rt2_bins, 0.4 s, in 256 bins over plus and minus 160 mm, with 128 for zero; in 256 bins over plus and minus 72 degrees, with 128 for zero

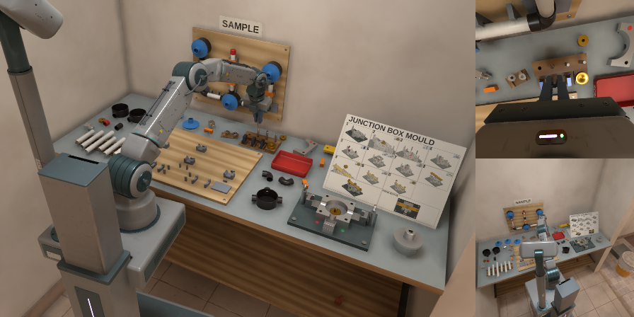R 746 -210 973, 24 -5 -97, -18 -98 1, 9. Base. Camera -753 -588 1868, 78 24 -58, 32 -95 4

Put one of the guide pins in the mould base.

0 81 60 128 128 128 114 255 128 128 128
